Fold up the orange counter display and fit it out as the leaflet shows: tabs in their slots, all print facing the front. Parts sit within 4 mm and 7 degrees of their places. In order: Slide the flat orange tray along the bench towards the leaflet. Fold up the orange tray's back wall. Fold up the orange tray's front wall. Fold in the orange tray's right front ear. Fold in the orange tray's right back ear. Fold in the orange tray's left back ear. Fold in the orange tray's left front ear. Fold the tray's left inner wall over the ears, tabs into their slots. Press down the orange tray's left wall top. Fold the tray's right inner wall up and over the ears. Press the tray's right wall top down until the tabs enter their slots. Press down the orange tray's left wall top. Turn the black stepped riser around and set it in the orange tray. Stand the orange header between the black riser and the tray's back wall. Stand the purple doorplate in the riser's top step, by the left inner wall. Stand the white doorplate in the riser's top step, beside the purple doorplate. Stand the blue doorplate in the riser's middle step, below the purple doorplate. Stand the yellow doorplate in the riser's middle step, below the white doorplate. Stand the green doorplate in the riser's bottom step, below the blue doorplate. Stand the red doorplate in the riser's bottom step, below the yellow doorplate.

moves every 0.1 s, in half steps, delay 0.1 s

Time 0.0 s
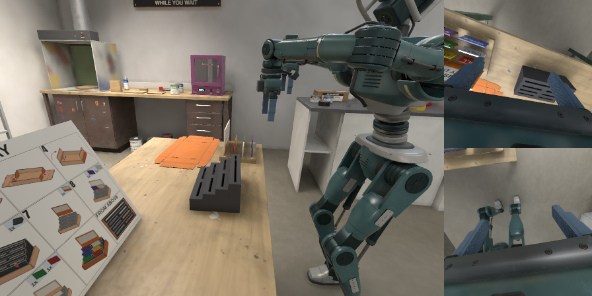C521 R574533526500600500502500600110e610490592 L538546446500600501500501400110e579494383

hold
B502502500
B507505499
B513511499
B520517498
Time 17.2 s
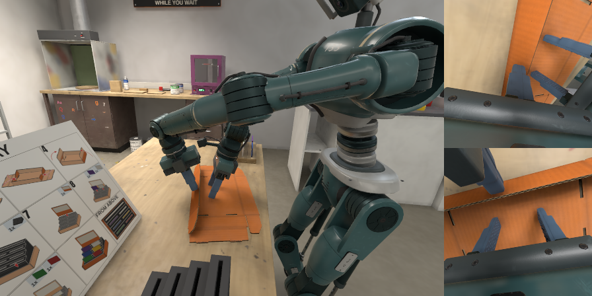C521 R490601408465594497494500600064e517530483 L478596403540591503591459507000e509520356

R503526504501502498460 L485478499499498506540
R509508504501510498460 L474456499494488517540
R520488505498524495460 L474446499487474523540
R541482507494552490460 L500464500480448515540
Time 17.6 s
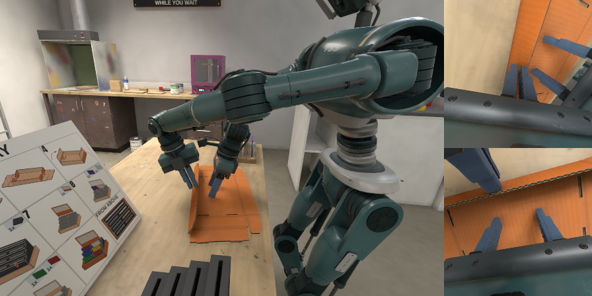C521 R491601408466594499498500600050e517531483 L475590403533594503594467513015e508513352

R563482508486578487460 L532488502474424503540
R574490507485590484464 L549504504471410495536
R574492507486594482500e522544500 L549506504470408494500
R575492505486594482500e527550504 L548508506470408494500
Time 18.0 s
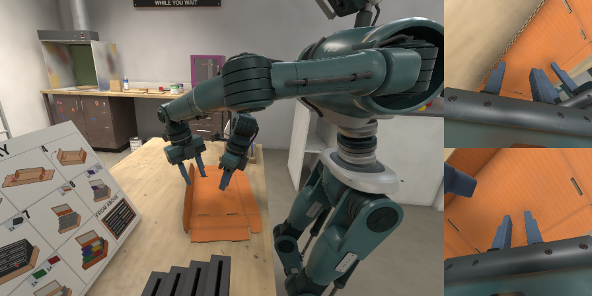C521 R504597410478597506551507586014e520537483 L481588404530595501572477565051e509510348

R575492505485594484500 L550508506471408495500
R573492504485592484500 L551508505472408493500
R572494504485588484500 L547510505472414493500e503486490
R556506503490570489500 L531526504480438495500
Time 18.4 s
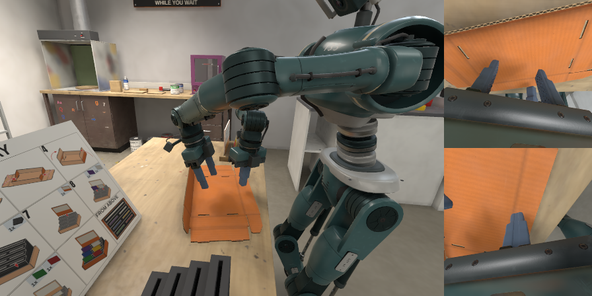C521 R520595411494600504594504534000e527547485 L491589405533594503515492599064e509508345

R539518501495546493500e529538509 L518536504488466497500
R520516501497522496500 L509530500
hold
L498500499499500502500
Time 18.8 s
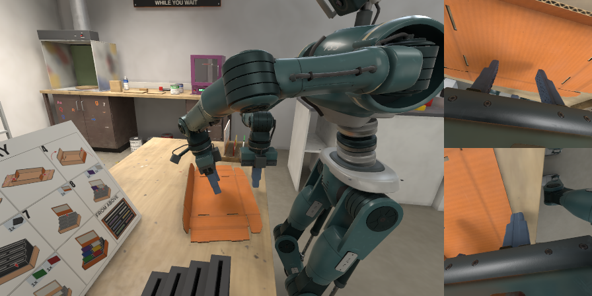C521 R527597411500600501600500505000e531552486 L495595406535594503493500600064e509510346

hold
hold
R504514502 L504518500
R509526504 L509534500500498500500
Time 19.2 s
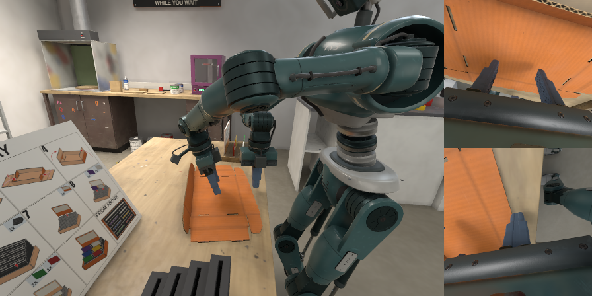C521 R527597411500600501600500505000e531553487 L495595406534594503492500600064e509510346

R509532504500498500500 L507542499
R502528501 L503536499
R489516499 L502522501
R479512498 L504520500
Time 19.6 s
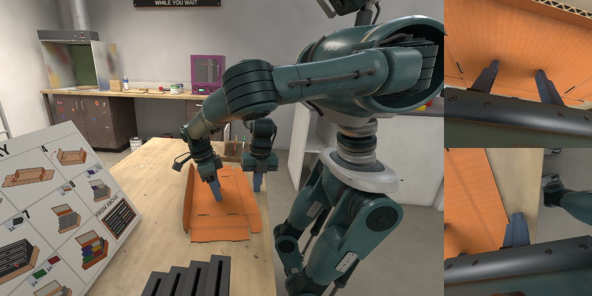C521 R529602412500600501600500507000e532554487 L496600405533594503491500600064e510513347

R470510499 L507520499501500498500
R461508497 L509520500
R468498498 L511520501
R470484499
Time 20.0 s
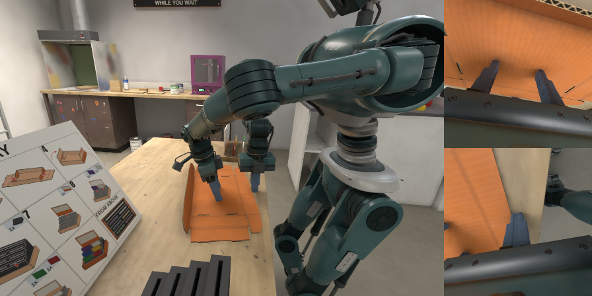C521 R527602412502600501600498507000e531553487 L496600405533594503491500600064e510513346

R470474499499502506500
R470470497499502511500
R469474496498502519500
R461476497497502525500
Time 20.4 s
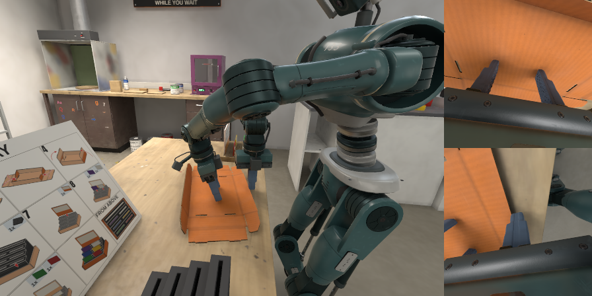C521 R524599412500600501600500507000e529551487 L495600406532595503491500600064e510513346

R455482496496502531500
R449490495498502537500
R466500497497500534500e489486504 L512520499
R468504498499498530500e485478504 L510520498
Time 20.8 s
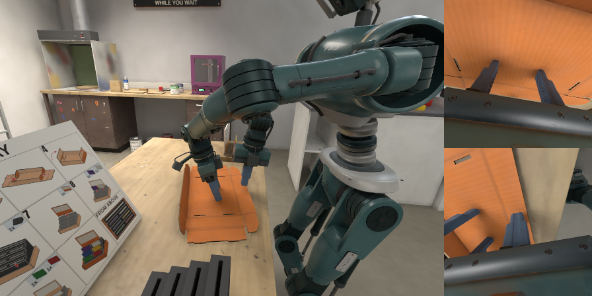C521 R516596411478598500597522506000e527548487 L496600406532595503491499600064e509513346

R470512499499500526500e488484503
R470516497498500521500
R474516499499500515500
R480508499500500509500
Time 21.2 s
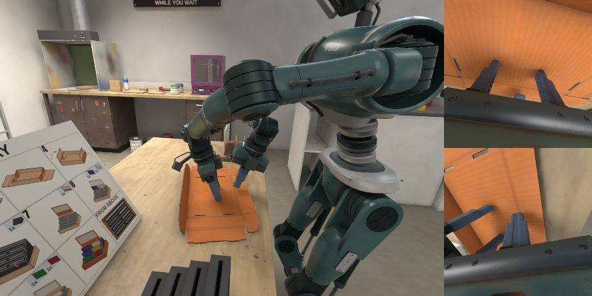C521 R509598411460592498591540506000e526546488 L496600406533594503491500600064e510513346

R500490500499500502500 L510520498
R521468502499498493500e488478503 L507520499
R537450511503486479500e476456513
R543446525508472470500
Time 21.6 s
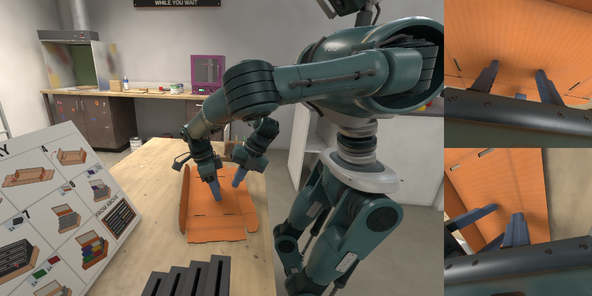C521 R511594411462592497592538507000e523541489 L496600406533594503491500600064e510513347

R533462547513446473500
R520484565517420479500 L507516499501500498490
R513496575515408483500 L506500496500500500500
R513498575514406485500 L506484487500500504500
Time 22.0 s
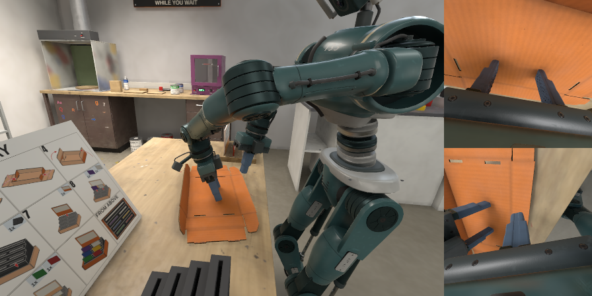C521 R517588422480598495584520550000e522531503 L496600406533594503491500600060e510513346

R513496575513406486500 L499482460497500525500
R514496576513404486500 L494490435496500545500
R513498575513406486500 L495498433498500546500
R510502571513412486500 L495500451499500535500
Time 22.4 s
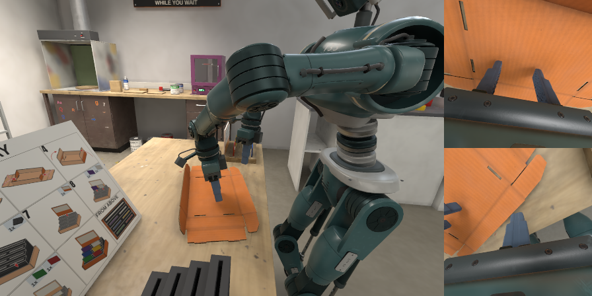C521 R520587438493600495534507594000e525522517 L496598396512599501491500600054e513505334

R508518553511436492500 L497500474499500520500e509482482
R505532531507464495500
R503526512504484497500
hold
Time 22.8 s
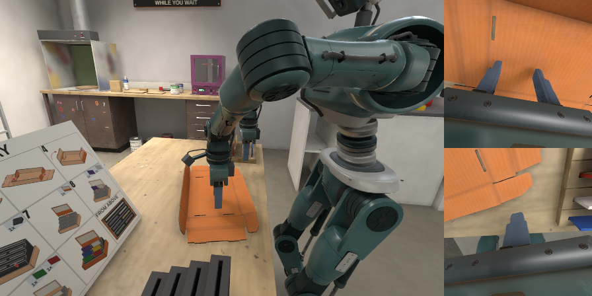C521 R521591447500600501495499600000e527520521 L495598391500600501492499600054e514502331

hold
hold
R498486499 L500486500
R499474497500504500500 L500470500
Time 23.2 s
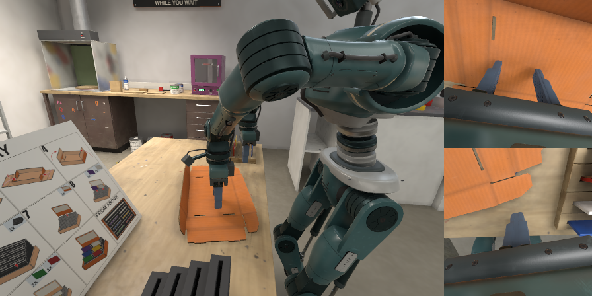C521 R521591447500600501494499600000e527520521 L495598391500600501492499600054e515502331

R500478487500518500500 L498454499
R502490472500534500500 L499450502499500497510
R502498454500556500500 L496460522500498482500
R502498441500574500500 L492478545501498465500
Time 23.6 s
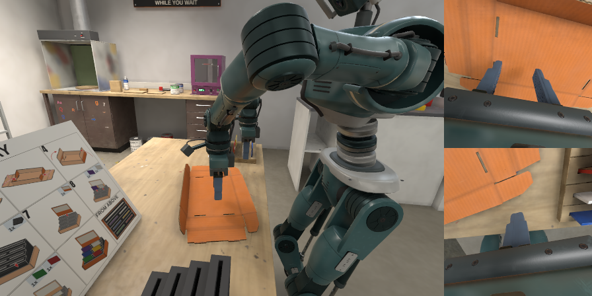C521 R522587443500600500511500599000e524521517 L495588392502600501491499600062e515497331

R502498436502582501500 L489500564504498455500
R505498436502584501500 L490518566505498453500
R507498435499584502500 L496536545504498469500
R507498435499584502500 L500546518
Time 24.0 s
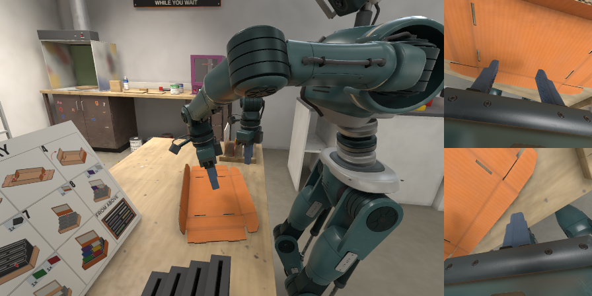C521 R522587430500600501565499576000e520527504 L493589404532595504490500599064e509507345

R509498435499584502500 L500532500
R508500437499582502500 L499512497
R507516448500568500500 L498502499
R506536461500552500500
